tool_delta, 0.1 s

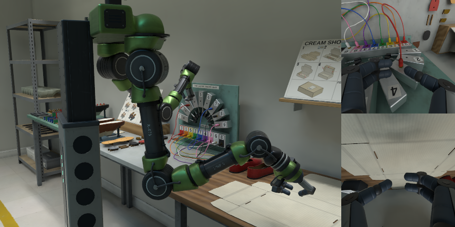R 412 440 980, 42 81 41, -70 0 72, 23, tips 0 -20 130, 12 20 130, -12 20 130. L 95 245 1946, 5 95 31, -53 -24 81, 22, tips 0 20 129, 12 -19 131, -12 -19 131. Base. Camera 564, 0 17 99, 100 1 0

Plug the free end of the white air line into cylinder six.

R500500500500500500501t500500500i500501500m500500500 L539455471507498515501i500500500m500500500 B500500500
